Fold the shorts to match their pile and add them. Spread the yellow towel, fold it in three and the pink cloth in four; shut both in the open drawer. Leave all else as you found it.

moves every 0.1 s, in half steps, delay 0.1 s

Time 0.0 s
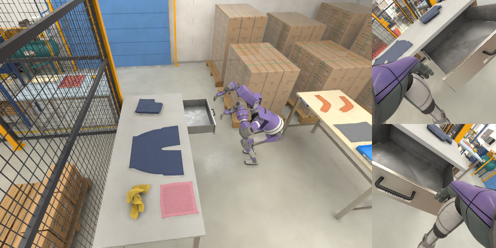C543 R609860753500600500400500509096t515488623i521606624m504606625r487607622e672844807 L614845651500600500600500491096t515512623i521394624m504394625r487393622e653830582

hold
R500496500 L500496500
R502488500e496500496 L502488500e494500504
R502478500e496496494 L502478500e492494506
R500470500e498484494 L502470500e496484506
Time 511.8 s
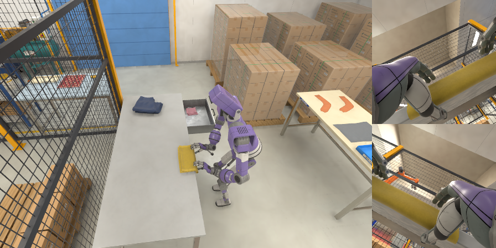C543 R521868553410525465476403491071t515503625i521590625m504590625r487590621e591830623 L525868510404526515525597496072t515497624i521410625m504410625r487409622e611831457

R486496501 L488496499500500502500t500496500i500502500r500503500
R494492501t500506500i500497500m500498500r500495500 L496492498t500499500i500501500r500502500
R502488502t500502500m500497500r500497500 L502488498t500495500i500505500m500505500r500504500
R510486501t500504500i500495500m500495500r500495500 L508488501t500495500i500505500r500504500
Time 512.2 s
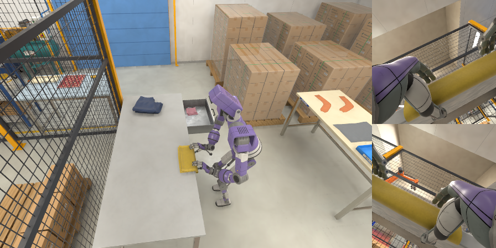C543 R518867553410525465477403491069t515504625i521589625m504589626r487588621e590830622 L523867509404524515524597496068t515494624i521412625m504411625r487411622e609831457

R512488501t500503500i500495500m500495500r500495500 L512488501t500495500i500505500m500505500r500505500
R514490501t500504500i500494500m500494500r500495500 L514490501t500495500i500505500m500505500r500505500
R514490501t500508500i500495500m500495500r500495500 L512490501t500496500i500505500m500505500r500505500
R512490501t500510500i500495500m500495500r500495500 L510490501t500496500i500505500m500505500r500505500
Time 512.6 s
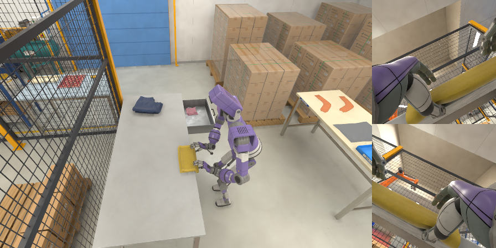C543 R520865554410525465477403491059t515509625i521583625m504583626r487582621e591829625 L525865509404525514524597496057t515489624i521418625m504417625r487417622e611830455

R506492503t500509500i500495500m500495500r500495500 L508490501t500496500i500505500m500505500r500505500
R502492502t500503500i500495500m500495500r500495500 L504492498t500496500i500505500m500505500r500505500
R502496500i500499500m500499500r500496500 Lt500496500i500504500m500505500r500505500
Rt500506498i500496499m500498499r500495500 L500500500t500496500
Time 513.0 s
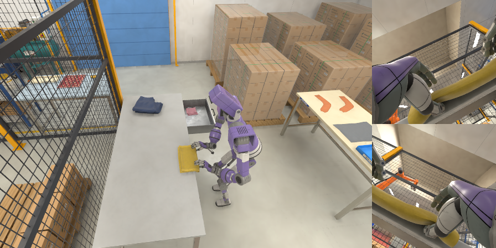C543 R522863554410525465477403491043t515518625i521577625m504576626r487576621e592828626 L527863510404525514524597496046t515484624i521424625m504423625r487423622e613829454

R500500500t500501500i500499500m500499500r500499500 Lt500496500i500503500m500501500r500505500
Rt500507499i500495500m500497500r500497500 Lt500501500i500501500r500503500
Rt499499500i500500501m500499500r500502500 Lt500498500i500501500m500501500
Rm500499500 Lt500499500i500499500m500501500r500498500
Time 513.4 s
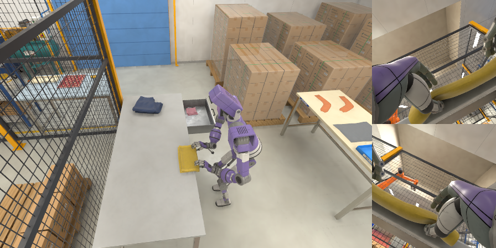C543 R522862554410525465477403491038t515521624i521574625m504574625r487572621e592828627 L527863510404525514524597496039t515481624i521428625m504426625r487428622e613829454

Ri500501500
hold
hold
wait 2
R500500500498502502500i500499500r500499500 Lr500501500
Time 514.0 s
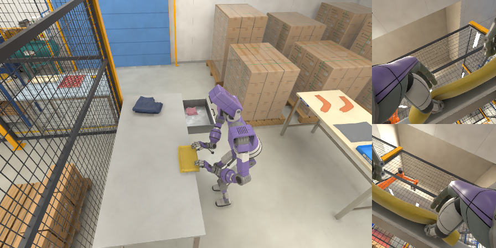C543 R522862554410525465477403491038t515520624i521573626m504573625r487574621e592828627 L527863510404524514524597496038t516480624i521427625m504427625r487426622e612829454

Rt500501500 Li500501500
Rt500502500i500498500m500498500 Lt499498500i500502500m500502500
R498500500t500504500i500498500m500499500r500494500 L498500500t500495500i500503500m500501500r500505500
Rt500501500i500498500m500498500r500498500 L498500500502498502500t500498500i500502500m500502500r500503500
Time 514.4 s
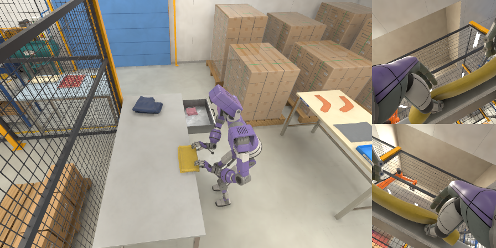C543 R522862554409524466478403492036t515521624i521572626m504573625r487573621e592828626 L527863510404524514524597496036t515479624i521428625m504428625r487427622e612829454

Rt500502500i500498500r500495500 Lt500497500i500502500r500505500
R498500498500502500500t501508499i500494499m500497499r500496500 Lt500491498i500505499m500503499r500504500
Rt500504500i500496500m500495500r500498500 L498500500t500495500i500504500m500504500r500502500
R498502500t500503500i500495500r500497500 Lt500497500i500502500m500501500r500502500
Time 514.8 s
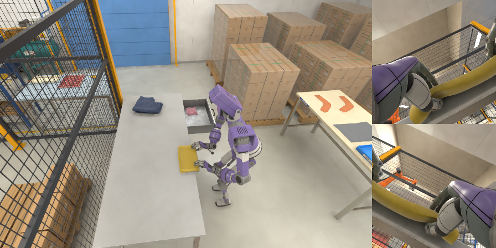C543 R521862554409524466478403492027t516526624i521567625m504570625r487567621e592829625 L526863509404523514523597497026t515473624i521432625m504430625r487433622e612829455

Rt499502501i500496501m500496501r500496500 L498502500t500492498i500505499m500503499r500503500
Ri500495500m500495500r500495500 Lt501483495i500510498m500505499r500504500
R498502500t500504500i500494500m500495500r500495500 L498500500t502481494i500511497m500506499
Rt500505500i500493500m500494500r500495500 L498500500m500505499r500502500
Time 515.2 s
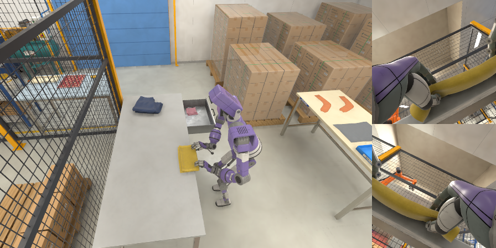C543 R521863554409524466478403492020t515528625i521562626m504564625r487563622e592829625 L526863509404523514523597497011t516463622i521439624m504435624r487437622e612829455

Rt500505500i500494500m500495500r500495500 Lt501488496i500508498m500504499r500503500
Rt500505500i500493500m500494500r500495500 Lm500504499
Rt500507499i500493499m500494499r500495500 Lt501488496i499509498
Rt500508500i500492499m500494500r500495500 Lt501487495m500505499r500502500
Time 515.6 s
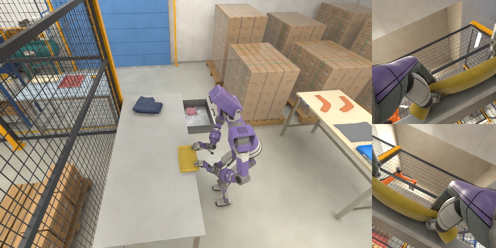C543 R521863554409524466478403492011t515531625i521556627m504558626r487557622e592829625 L526863509404523514523597497008t516462622i521439624m504438624r487440622e612829455

Rt500504499i500492498m500494500r500495500 Li499510497r500502500
Ri499496499m500494500r500494500 Lt501486495r500502500
Rm500493499r500494500 Li500510497m500504499r500502499
Rt500511497i499495498m500497498 Lm500505499
